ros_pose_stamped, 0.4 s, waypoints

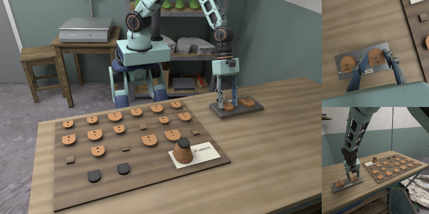R 593 238 870, 42 0 -91, 0 -100 1, 56. Base. Camera 1287 -323 1407, -78 29 -56, 33 94 2
pose: {position: {x: 0.5925, y: 0.2380, z: 0.8698}, orientation: {x: 0.977, y: 0.002, z: 0.215, w: 0.002}}
gripper: {position: 0.0560}
base: {forward: 0.0000, left: 0.0000, turn_left: 0.000}

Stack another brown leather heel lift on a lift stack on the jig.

pose: {position: {x: 0.5926, y: 0.2383, z: 0.8690}, orientation: {x: 0.977, y: 0.002, z: 0.215, w: 0.003}}
gripper: {position: 0.0682}
